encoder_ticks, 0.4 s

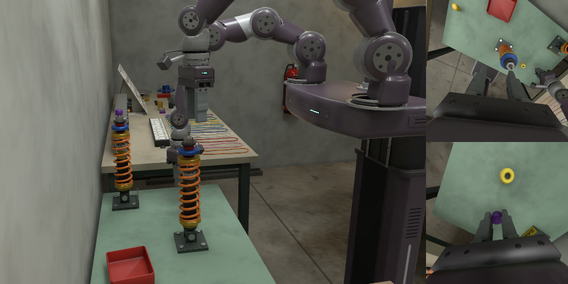R joints 9 62 28 75 1 16 35, 457 -253 781, -1 1 -100, 71 71 0, 23. L joints -21 26 17 91 -1 47 -140, 457 42 1071, 0 2 -100, 31 -95 -2, 44. Torso joints 795. Base. Camera 616 970 1274, -21 -94 -28, -98 21 0
2153,2754,2367,2900,2058,2226,2444,23,1811,2340,2237,3082,2034,2586,449,44,795,0,0,2048

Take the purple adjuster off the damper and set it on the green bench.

2184,2855,2355,2818,2051,2214,2419,0,1773,2396,2226,3023,2041,2596,473,44,795,0,0,2048
